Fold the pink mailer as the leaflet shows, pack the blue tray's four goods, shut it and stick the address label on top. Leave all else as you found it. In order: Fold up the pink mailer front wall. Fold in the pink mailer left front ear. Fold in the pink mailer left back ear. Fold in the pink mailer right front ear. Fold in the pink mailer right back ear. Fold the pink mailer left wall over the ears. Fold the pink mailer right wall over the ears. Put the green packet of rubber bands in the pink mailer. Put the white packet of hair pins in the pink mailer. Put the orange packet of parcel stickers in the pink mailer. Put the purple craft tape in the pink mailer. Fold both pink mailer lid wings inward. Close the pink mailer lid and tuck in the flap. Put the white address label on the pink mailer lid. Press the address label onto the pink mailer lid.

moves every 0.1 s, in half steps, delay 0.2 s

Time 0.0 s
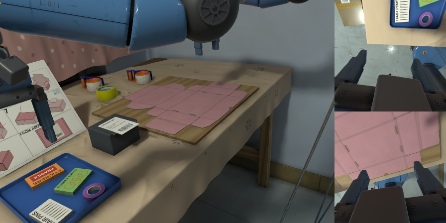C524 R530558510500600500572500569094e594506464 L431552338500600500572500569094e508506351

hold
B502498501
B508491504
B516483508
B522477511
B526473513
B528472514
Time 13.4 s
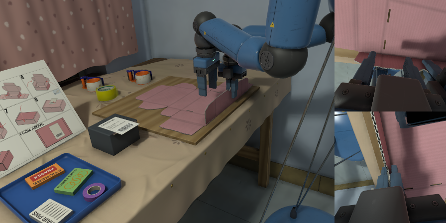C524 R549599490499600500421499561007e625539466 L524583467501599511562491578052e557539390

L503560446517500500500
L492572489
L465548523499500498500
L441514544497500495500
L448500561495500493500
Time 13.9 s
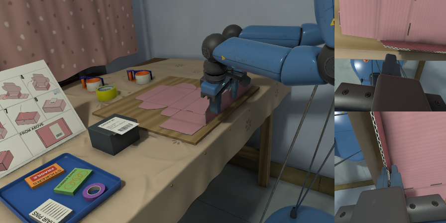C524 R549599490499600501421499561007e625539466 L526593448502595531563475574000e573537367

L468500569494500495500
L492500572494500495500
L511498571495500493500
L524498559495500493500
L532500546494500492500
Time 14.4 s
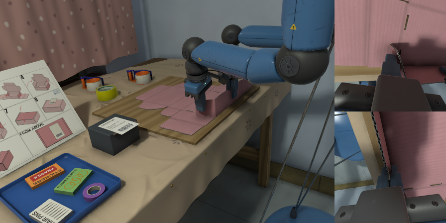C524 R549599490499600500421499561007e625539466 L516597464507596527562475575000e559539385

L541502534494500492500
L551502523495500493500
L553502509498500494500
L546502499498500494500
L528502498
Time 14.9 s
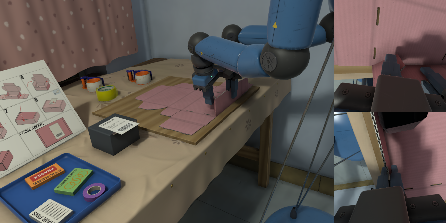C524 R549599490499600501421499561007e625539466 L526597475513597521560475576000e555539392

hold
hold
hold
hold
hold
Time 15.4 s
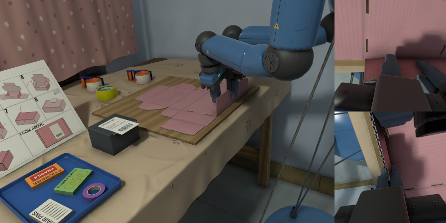C524 R549600489500600500420500561007e626539466 L532597475514597521559475576000e557539390

hold
L498454501499500496500
L481412504503500493500
L438428502511500492500
R503510500 L400468497517502490500
R503500500494502502500 L382490496520502491500
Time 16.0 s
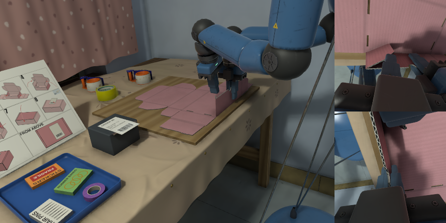C524 R549601490500600501420499561008e625539466 L530587476515596522559473576000e556539391

R501488502491502504500 L380498497520500491500
R501480502490502507500 L381500498520500491500
R504476502492500506500 L386502498521502492500
R504474499491500504500 L397520492520502493500
R502476499489500505500 L410546488515500494500
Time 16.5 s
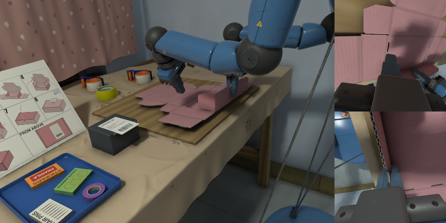C524 R549598490496600496421499562007e627539466 L499583475525588540556453569000e544537398

R500486500 L445574488
L481590494503498500500
L510572515
R500502500 L528544532
R500512500502500499500 L525520529
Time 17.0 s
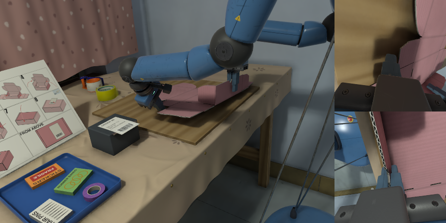C524 R549593490493599491421500561007e628539466 L480600473530581550553442562000e529532403

R500522500507500495500 L516502516498500501500
R498526497507500495500 L518476522493500505500
R497526495507500495500 L526456533488500511500
R498526497505498494500 L532458538486506518500
R502524499505498494500 L532470538483510522500
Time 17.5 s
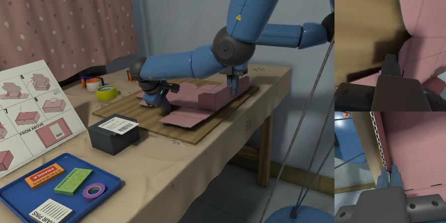C524 R549598490497600496422500562007e627539466 L486600481526584547555447564000e531532405

R503514500 L526484533486510518500
L520496528488510514500
L517502524489510513500
L518504526489512513500
L523518533486516515500
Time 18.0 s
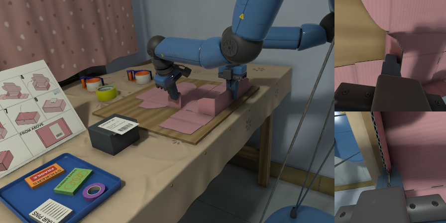C524 R549601490499600500421499562007e626539466 L493594489515593533568466565000e537533410

L527532538481520518500
L522544531480524517500
L515546521483524514500
L507530510489514508500
L501510502497504502500
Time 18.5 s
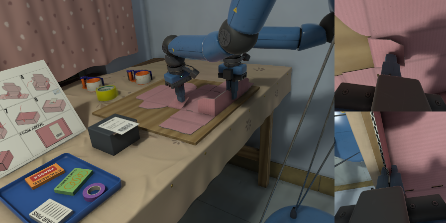C524 R549601490499600500421499562007e626539466 L499602498505599516583487554000e537529420

hold
hold
hold
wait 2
L493462497500500500540
L484420492500500500540
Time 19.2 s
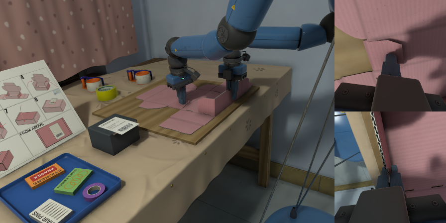C524 R549601490499600500421499562007e626539466 L500604498503599513585491551000e537527424

L473410482500504500540
L468422476500512500540
L476452483498522501540
L487482492497530502540
L492496496497534502531
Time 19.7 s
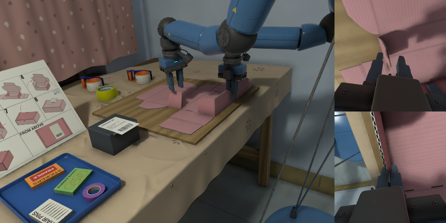C524 R549601490499600500421499562007e626539466 L495586495502599513588492547031e537529420

L495500496497536502500
L496500498497536502500
L496500498497534502500
L497502495497534502500
L497502495498534504500
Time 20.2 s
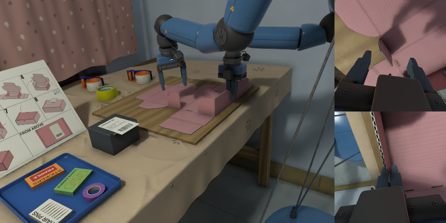C524 R549601490499600500421499562007e626539466 L493584493504600509599495513076e535528421

L496500498498534504500
L496500498497536502500
L496502498497536502500
L496502498497534502500
L496500498498534504500
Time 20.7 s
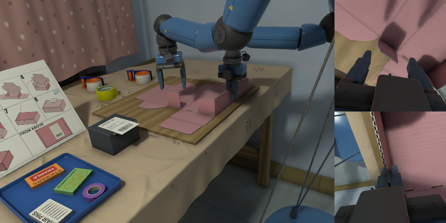C524 R549601490499600500421499562007e626539466 L492584492503600505598498479076e534527422

L496500498498534504500
L497502495497534502500
L495508496497534502500
L496530498498528504500
L497554500498520504500
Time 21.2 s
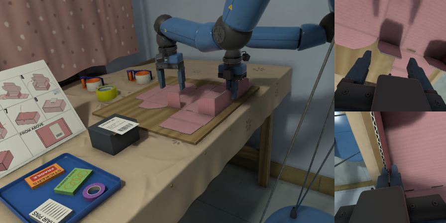C524 R549601490499600500421499562007e626539466 L491584490501600502585500448076e534527423

L500564500498512501500
L500558500
L505534497
L510510490
L514494488
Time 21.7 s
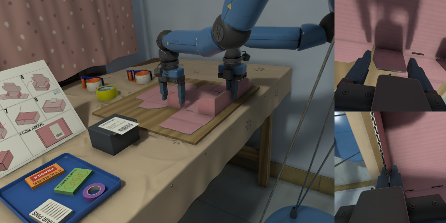C524 R549601490499600500421499562007e626539466 L491597490500600500577500437076e534526424

L516486488
L518482487
L518482487
L520482483
L523480481
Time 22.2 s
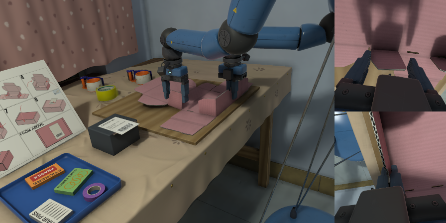C524 R549601490499600500421500561007e626539466 L494595487499600501578502437077e537529420

L529482479
L534484479
L537488476
L538492473
L539500472
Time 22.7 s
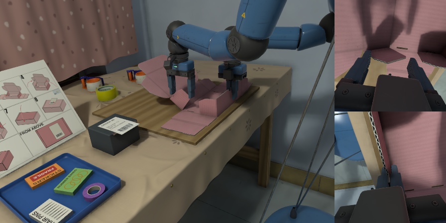C524 R549601490500600500420500560007e625539466 L501589483498600502578502437077e542532414

L539508472
L536514475
L533520477
L526524481
L520524483
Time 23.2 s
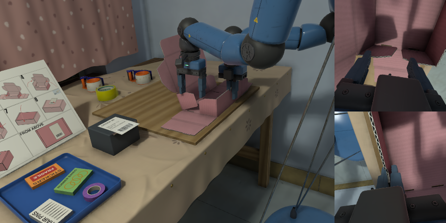C524 R549601490499600500420500560007e625539466 L510588477498600502578503437076e548536406

L510522490
hold
hold
hold
R498502501500500500500
hold
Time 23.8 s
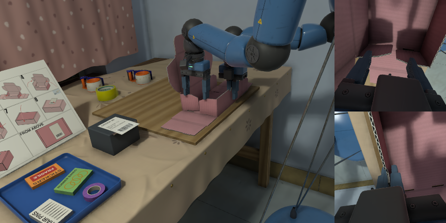C524 R549601490499600500420499560007e626539466 L513589475498600502578503437074e550537403

hold
hold
R498500501500500500500
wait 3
R498500501500500500518
hold
hold
R498500501499502498500
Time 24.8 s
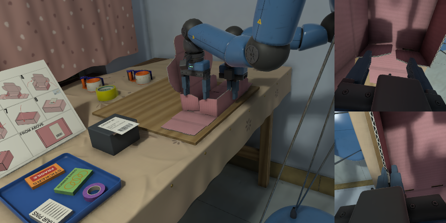C524 R549601489499600500419499559007e626539466 L513589475498600502578502437074e550537403

hold
hold
R500490500499502498500
R500446503499506498500
R503410508500508500475
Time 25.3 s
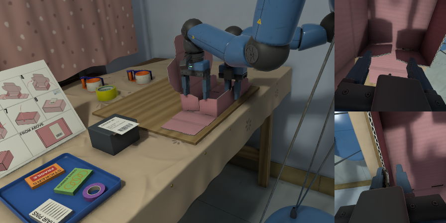C524 R549600490499600500420499560025e626539466 L513589475499600502578502437075e550537403

R518422519495520503500
R535452532490534507500
R544478542487542509500
R551494547486548512500
R555502549486554512500
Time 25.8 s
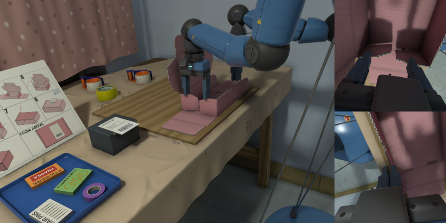C524 R555583495495600496434500575000e629539466 L513589475499600502578502437075e550537403

R555502549486554512500
R554500548486552512500
R550504546488550511500
R541522540490542510500
R531542534493534507500
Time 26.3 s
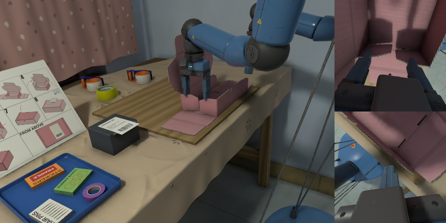C524 R570583508478597489478507597000e637539459 L513589475499600501578502437075e550537403

R515564521495520503500
R493570515497508500500
R460542531497514495500
R434512545491526491500
R427500532489530491500
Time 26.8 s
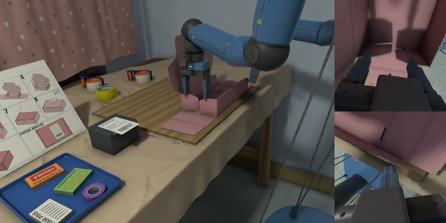C524 R574597515471595488501513599000e638539456 L513589475499600501578502437075e550537403

R429498511487530489500
R432498484487530489500
R437498466487530489500
R450500457487530489500
R466500453489530488500
